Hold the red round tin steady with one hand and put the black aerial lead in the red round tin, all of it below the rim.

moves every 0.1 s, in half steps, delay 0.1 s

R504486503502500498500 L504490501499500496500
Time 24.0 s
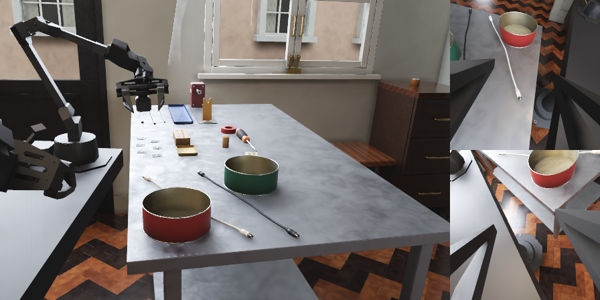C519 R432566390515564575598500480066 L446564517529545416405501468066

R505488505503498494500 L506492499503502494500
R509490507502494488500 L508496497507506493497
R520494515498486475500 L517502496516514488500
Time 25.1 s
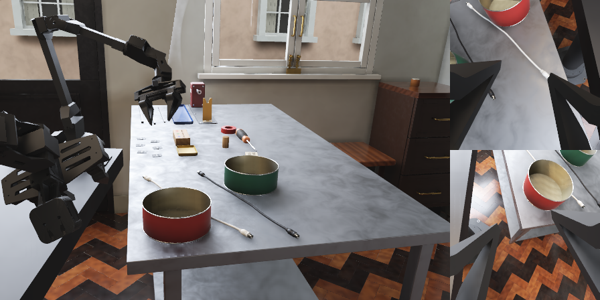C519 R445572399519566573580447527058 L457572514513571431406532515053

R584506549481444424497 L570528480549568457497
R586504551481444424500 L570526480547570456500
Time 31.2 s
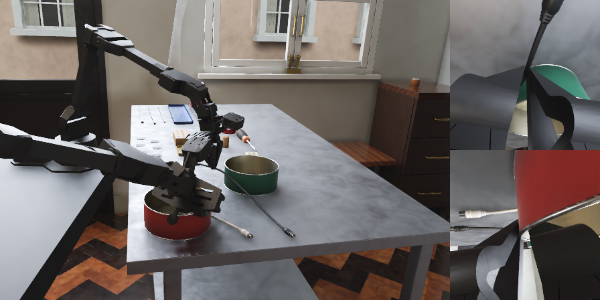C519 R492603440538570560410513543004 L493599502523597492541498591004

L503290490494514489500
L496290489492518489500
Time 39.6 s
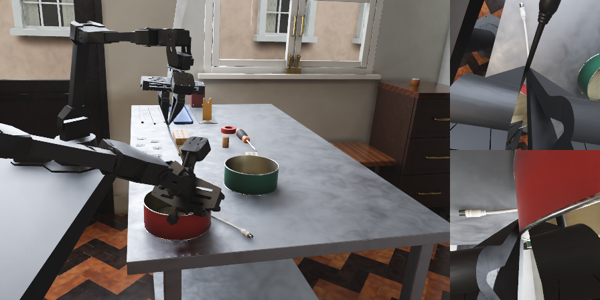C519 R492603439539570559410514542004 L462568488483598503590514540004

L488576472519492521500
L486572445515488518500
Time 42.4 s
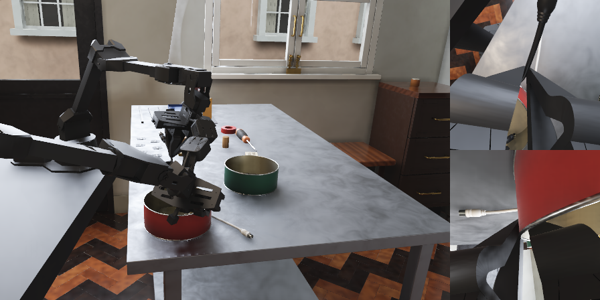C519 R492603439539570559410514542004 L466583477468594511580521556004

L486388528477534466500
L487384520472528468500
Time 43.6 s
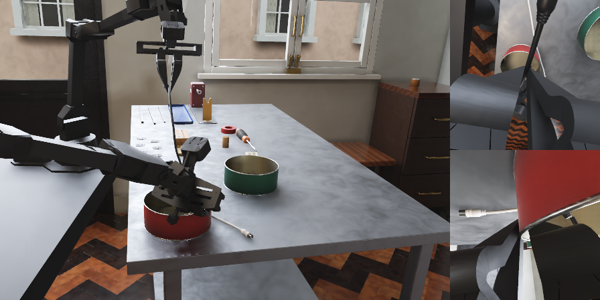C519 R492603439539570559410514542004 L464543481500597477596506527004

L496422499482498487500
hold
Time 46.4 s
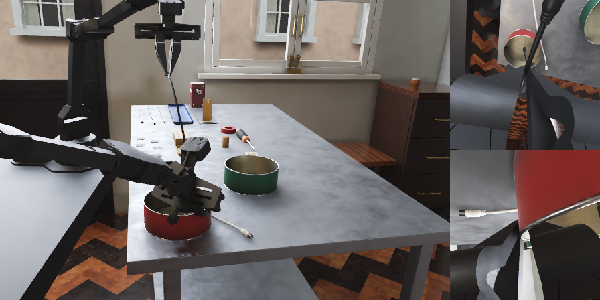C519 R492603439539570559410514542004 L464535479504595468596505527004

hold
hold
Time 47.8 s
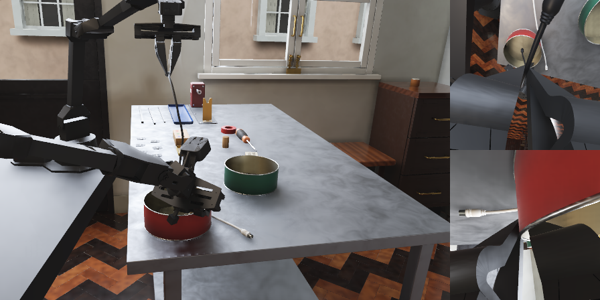C519 R492603440539570559410514542004 L464535479505595468596505527004

hold
hold
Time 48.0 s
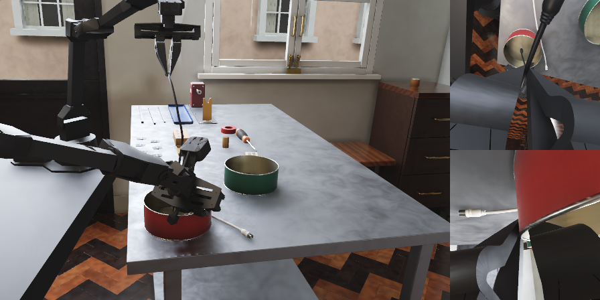C519 R492603440539570559410514542004 L464535479505595468596505527004

hold
hold
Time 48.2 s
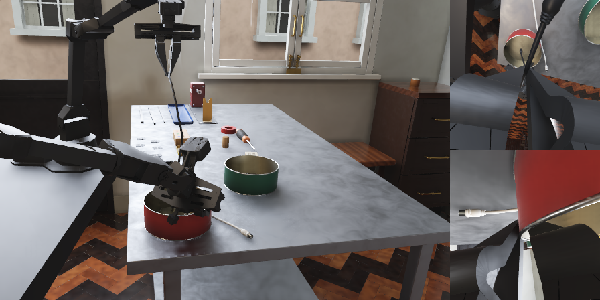C519 R492603440539570559410514542004 L464535479505595468596504527004

hold
hold
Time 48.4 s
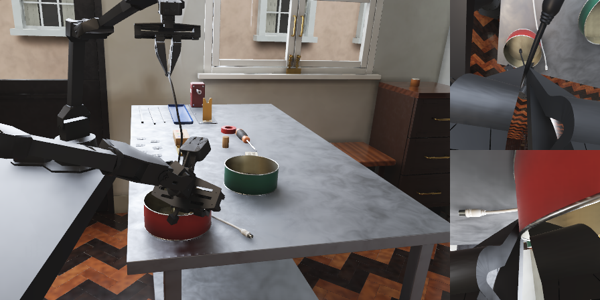C519 R492603440539570559410514542004 L464535479505595468596504527004

hold
hold
hold
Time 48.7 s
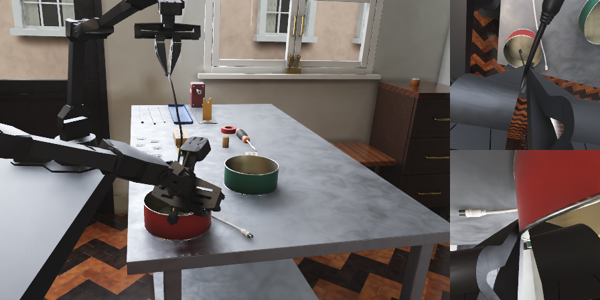C519 R492603440539570559410514542004 L464535479505595468596504527004

hold
L495476503495510491500
L498482502497522490500
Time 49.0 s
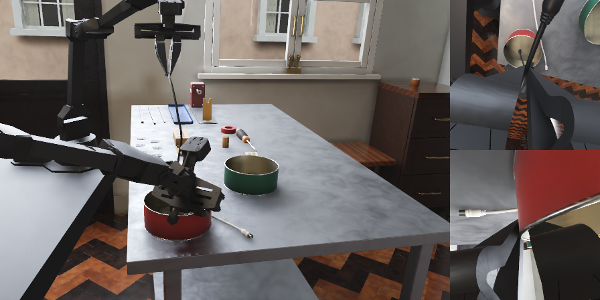C519 R492603440539570559410514542004 L464535479505595468596504527004

L498488500498534488500
L500496500500538488500
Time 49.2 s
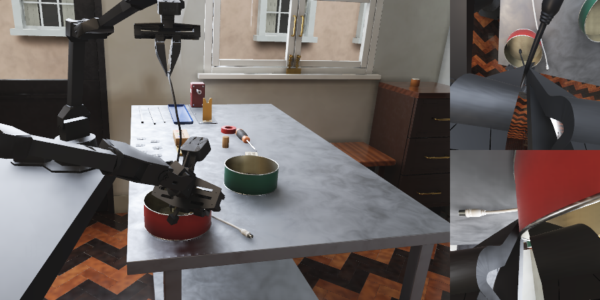C519 R492603440539570559410514542004 L464535479504595468597503523004

L504504501501540490500
L508512503503540490500
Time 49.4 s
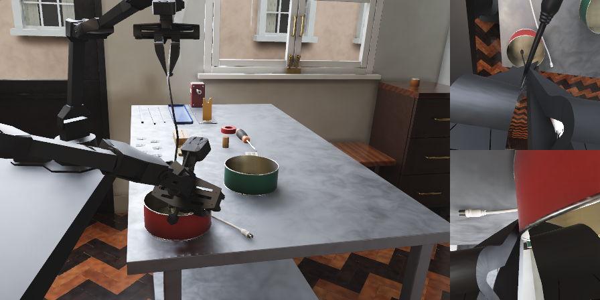C519 R492603440539570559410514542004 L464535479504595468599500512004

L515516506505534493500
L520520513507526493500
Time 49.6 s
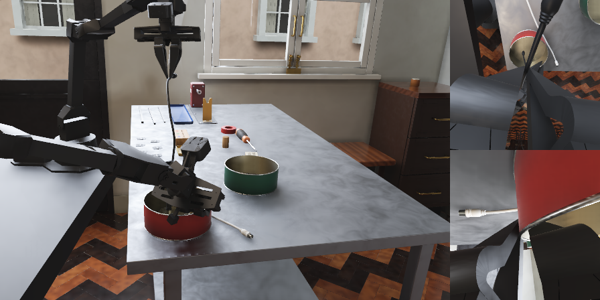C519 R492603440539570559410514542004 L464537479502595469600498500004

L530524518511514496500
L537528526515504496500
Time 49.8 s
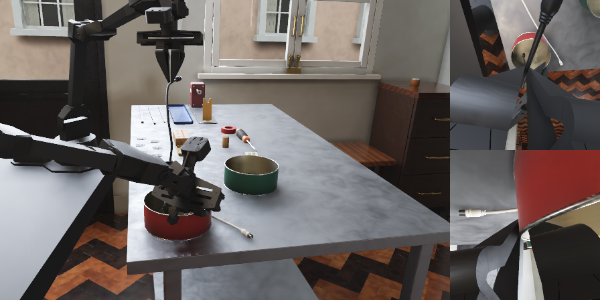C519 R492603440539570559410514542004 L465539479500596471600497491004

L542534528518494499500
L544536529520488499500
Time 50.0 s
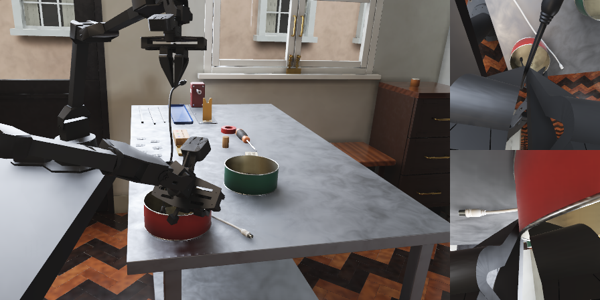C519 R492603440539570559410514542004 L468543480499597475599498488004

L543540526520486501500
L537542524518486503500
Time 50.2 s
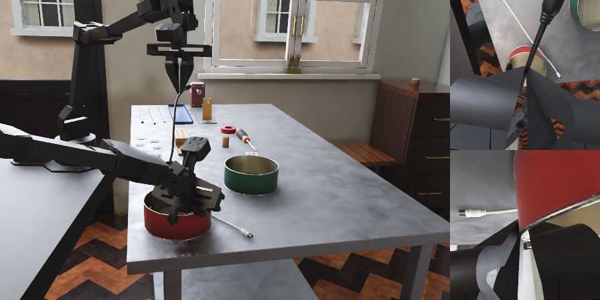C519 R492603440539570559410514542004 L471547482499598481599499490004

L530540518516486502500
L524538514514488504500
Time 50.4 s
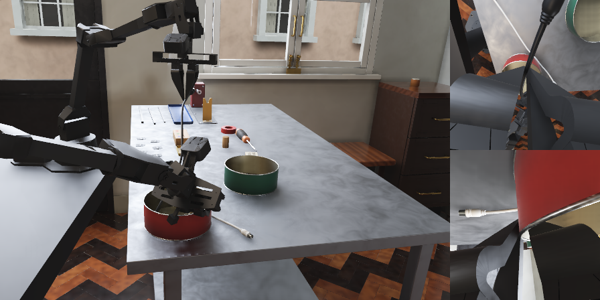C519 R492603440539570559410514542004 L474551484497599487600502493004

L519536509512490504500
L513536506509490505500
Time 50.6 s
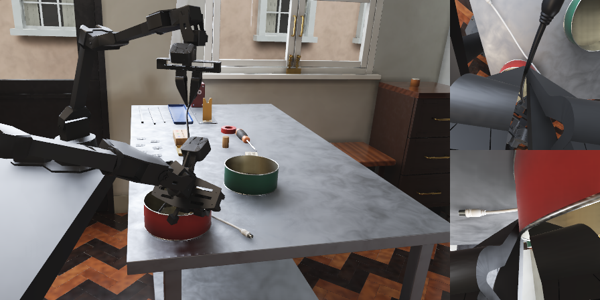C519 R492603440539570559410514542004 L476555485496600491600504497004

L510530503505492505500
L506526501505492505500
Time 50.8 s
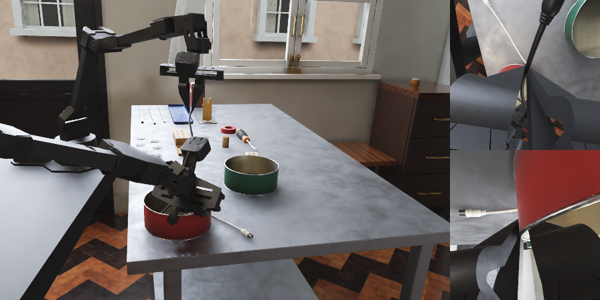C519 R492603440539570559410514542004 L477559486494600495600506499004

L504516503
hold
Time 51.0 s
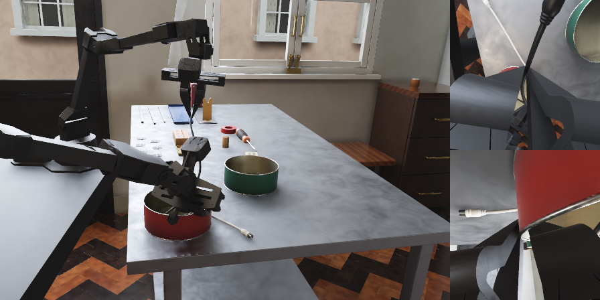C519 R492603440539570559410514542004 L477562485492600496600508501004

L502496502
hold
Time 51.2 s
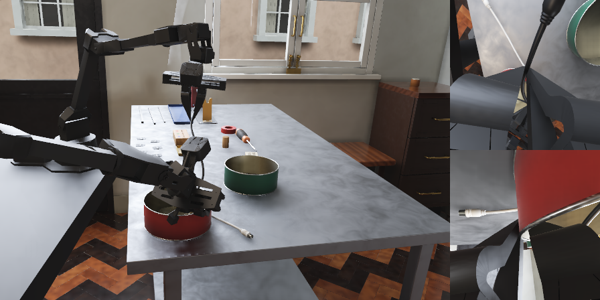C519 R492603440539570559410514542004 L478564486491600497600509502004

hold
hold
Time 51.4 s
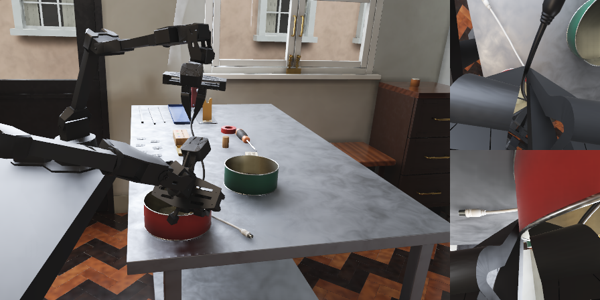C519 R492603440539570559410514542004 L478564486491600497600509502004

L498504498500496500500
L497518493504494503500
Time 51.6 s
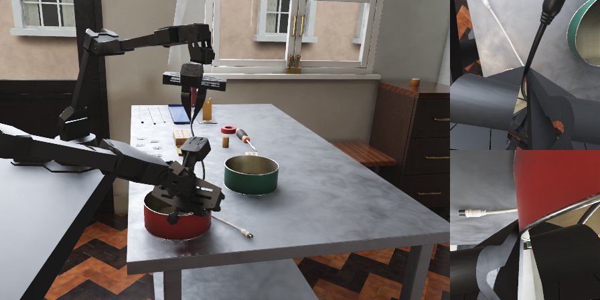C519 R492603440539570559410514542004 L478564486491600497600509502004

L490532488505490505500
L482542483507488507500
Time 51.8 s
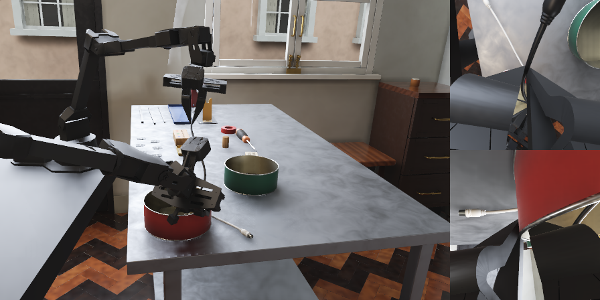C519 R492603440539570559410514542004 L478566486490599498599510505004

L469548477507488509500
L457554474508486511500
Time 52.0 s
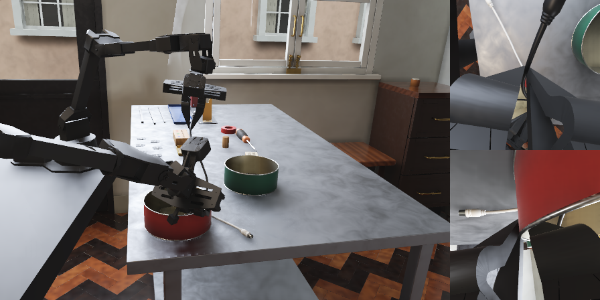C519 R492603440539570559410514542004 L477570485487599500599512509004

L444556468508482515500
L433558464505476521500
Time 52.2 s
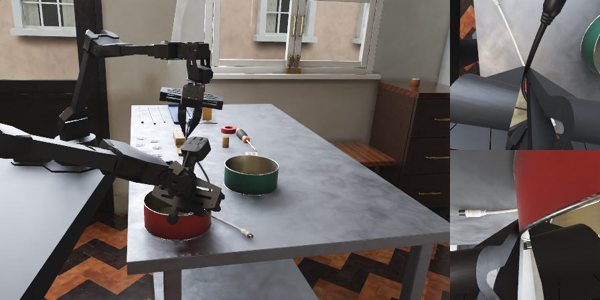C519 R492603440539570559410514542004 L473575483484599502598516514004

L423560460504470525500
L423560460504464529500
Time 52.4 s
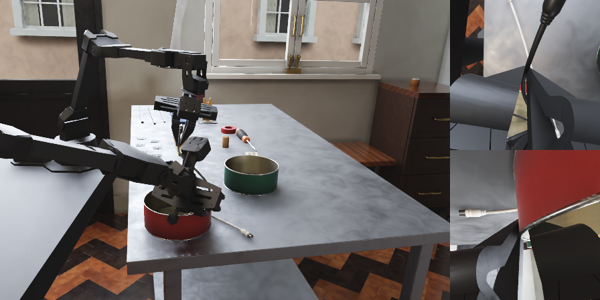C519 R492603440539570559410514542004 L468580481477597503595521522004

L435554460504456531500
L457546459501450533500
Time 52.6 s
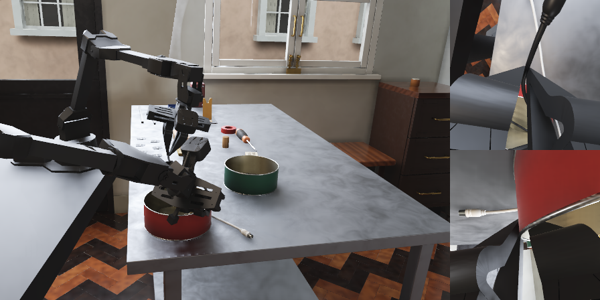C519 R492603440539570559410514542004 L462586478469595502590529533004

L496534459500442530500
L534520461498436526500
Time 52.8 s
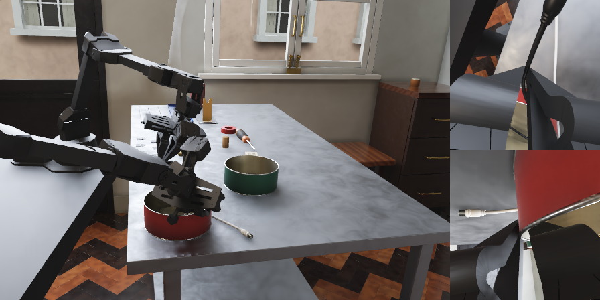C519 R492603440539570559410514542004 L459589476463593499584534542004

L576502463497428518500
L600488464498426512500
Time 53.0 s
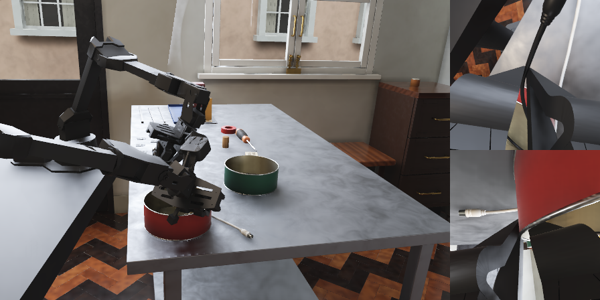C519 R492603440539570559410514542004 L460593471454588492569541560004

L600480468499426504500
L581476471504430499500
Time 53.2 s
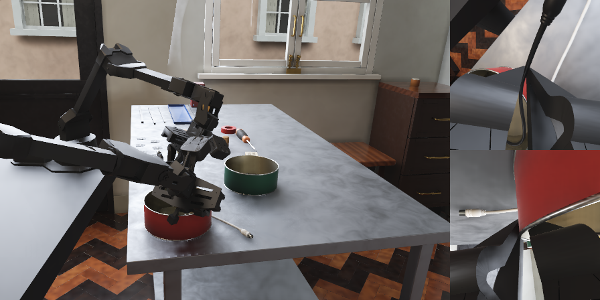C519 R492603439539570559410514542004 L468594469453587483552543574004

L552476475509434493500
L528478476512438490500
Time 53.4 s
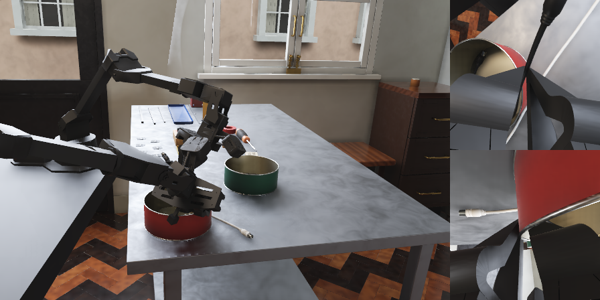C519 R492603439539570559410514542004 L474593467457587476536541584004

L507480479514442488500
L489474480516446486500
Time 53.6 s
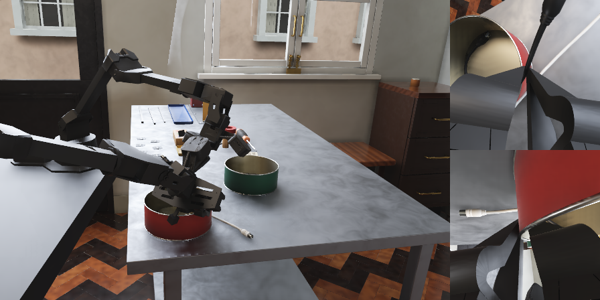C519 R492603439539570559410514542004 L476594466462588474521536591004

L479472481516452488500
L477474480512460490500
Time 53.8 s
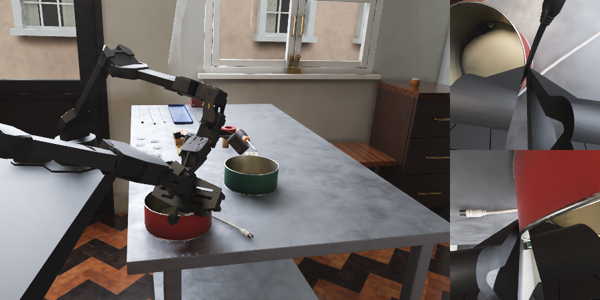C519 R492603439539570559410514542004 L475595464468591473507530595004

L482474485507472491500
hold
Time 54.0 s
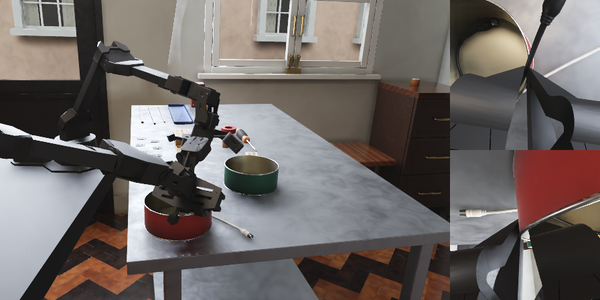C519 R492603439539570559410514542004 L473595463471592475496525597004

hold
hold
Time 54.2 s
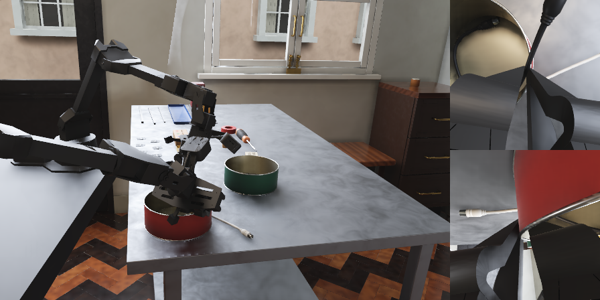C519 R492603439539570559410514542004 L472596463473593475492524597004

hold
L504462488495492493500
